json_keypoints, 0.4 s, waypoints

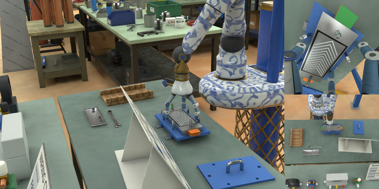R 384 141 61, 1 2 -100, -100 2 -1, 128, tips 0 -72 146, 62 36 147, -63 36 147. Base. Camera 978 1385 703, -30 -88 -37, -94 34 -5
{"arm": {"points": [383.7, 138.3, 181.1, 458.2, 139.3, 61.5, 310.5, 142.0, 60.7], "thumb": [0.0, -71.8, 146.5], "index": [62.1, 35.8, 146.8], "middle": [-62.6, 35.8, 146.7]}, "base": [0.0, 0.0, 0.000]}

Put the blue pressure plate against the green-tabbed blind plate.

{"arm": {"points": [383.6, 138.8, 229.8, 457.3, 139.8, 110.2, 311.3, 142.5, 109.4], "thumb": [0.0, -71.4, 146.6], "index": [61.8, 36.0, 147.0], "middle": [-62.0, 36.0, 146.8]}, "base": [0.1, 0.0, 0.000]}
